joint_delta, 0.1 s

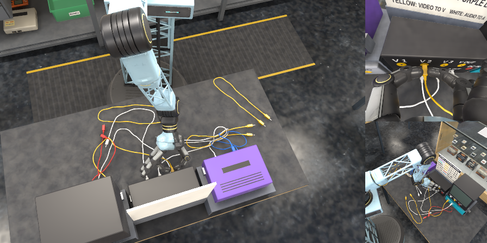R joints -2 67 16 118 13 -58 62, 751 165 95, 77 8 -63, 21 -97 15, 8, tips 0 -19 158, 30 126 156, 0 12 161, -30 119 162. Torso joints 765. Base. Camera 1095 138 1374, -41 5 -91, 0 100 6

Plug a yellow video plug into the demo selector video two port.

R499500499501500501499501t500500499i500500500m500501499r500500501 B500500500
